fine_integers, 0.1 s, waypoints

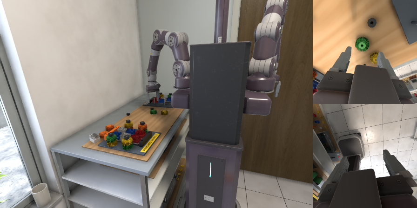R 306 -277 191, 0 0 -100, 0 -100 0, 94. L 259 481 116, 0 1 -100, 68 -73 0, 70. Base. Camera -877 -32 494, 87 38 -31, 38 -92 -5
30585,-27736,19107,-31408,-5,24,9400,25899,48120,11559,-29139,-11546,-79,7001,0,0,0

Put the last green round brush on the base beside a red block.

30657,-27707,19094,-31409,-1,15,9400,24647,47775,7398,-29497,-10918,97,7001,24,2,1
